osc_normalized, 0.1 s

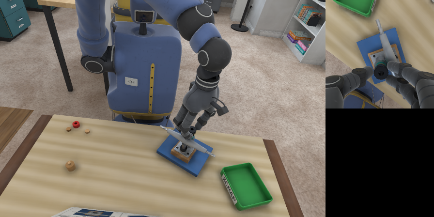R 570 197 134, -1 0 -100, 54 -84 0, 25, tips 0 -24 176, 15 24 178, -15 23 178. Camera 1000 58 625, -72 6 -69, 0 100 8

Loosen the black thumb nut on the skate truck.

[0.001, 0.001, 0.005, -0.001, -0.002, -0.313, 0.65, 0.000, 0.000, 0.000, 0.000, 0.000, 0.000, 0.000, 0.000, 0.000]
